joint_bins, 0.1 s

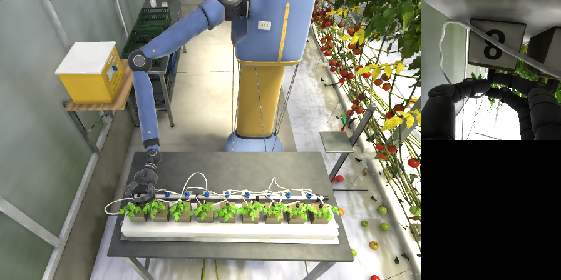R joints 67 56 -120 72 50 -26 -3, 993 -637 966, 99 -11 -1, 11 99 -8, 0, tips 0 -13 158, 15 13 160, -15 2 159. Torso joints 857. Base. Camera 1513 -217 2056, -64 -8 -77, -7 100 -4

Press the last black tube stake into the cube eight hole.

128 128 128 128 128 128 128 15 128 119 131 128 136 130 128 137 130 128 128 128 128
